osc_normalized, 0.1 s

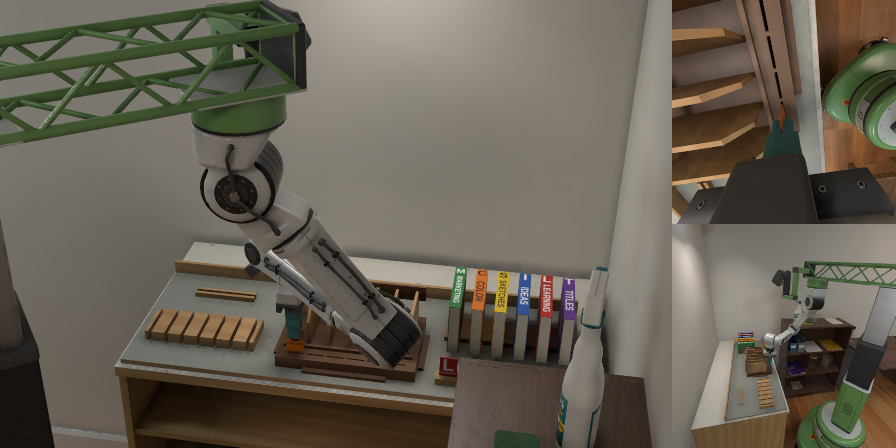R 517 249 91, 0 0 -100, -61 -79 0, 2. Base. Camera -151 -1291 1260, 39 79 -48, 89 -45 0

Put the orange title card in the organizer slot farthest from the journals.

[-0.003, 0.004, -0.016, 0.000, 0.000, 0.000, 1.00, 0.000, 0.000, 0.000]
